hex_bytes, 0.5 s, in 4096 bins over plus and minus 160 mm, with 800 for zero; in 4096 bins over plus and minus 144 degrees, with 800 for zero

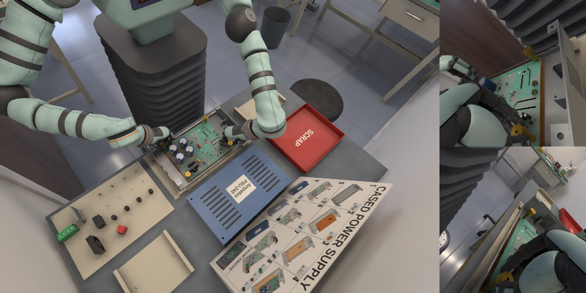R -137 683 371, 0 100 0, 81 0 59, 9, tips 12 28 105, 18 49 105, 3 49 105. L 94 685 388, 0 100 -1, 98 0 -17, 9, tips 13 -28 104, 17 -50 105, 3 -49 104. Base. Camera 731, 7 88 48, 100 -8 0

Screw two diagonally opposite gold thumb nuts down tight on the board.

7FA8017F18017FF74ED587D473683580D8888217F28548137FF8027E88027FD74CD3E8218C083780C77F8247FB7CB806800800800
